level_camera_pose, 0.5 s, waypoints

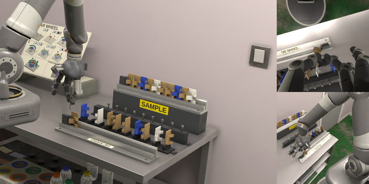R -241 619 1872, -5 100 6, -61 -8 79, 7, tips 0 -17 175, 30 95 176, 0 13 178, -30 95 176. Base. Camera 775, 2 29 96, 100 -8 0
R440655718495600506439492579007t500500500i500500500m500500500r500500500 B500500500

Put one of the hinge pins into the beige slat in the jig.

R440658718497600507438493578000t500508497m500486494r500501500
